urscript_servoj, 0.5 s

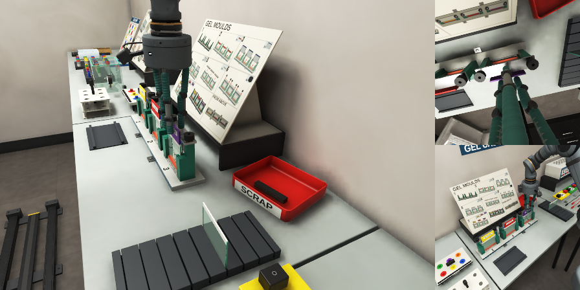R joints 15 -10 30 101 -15 57 -50, 584 -76 135, 0 0 -100, 50 -87 0, 28. Torso joints 750. Base. Camera 410 -656 399, 40 79 -47, 90 -44 2
servoj([0.2699, -0.1779, 0.5315, 1.7588, -0.2617, 0.9929, -0.8800])
rq_move(199)
set_torso([0.750])
set_base([0.000, 0.000, 0.0000])

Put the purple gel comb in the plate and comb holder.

servoj([0.2687, -0.1784, 0.5295, 1.7616, -0.2610, 0.9904, -0.8771])
rq_move(253)
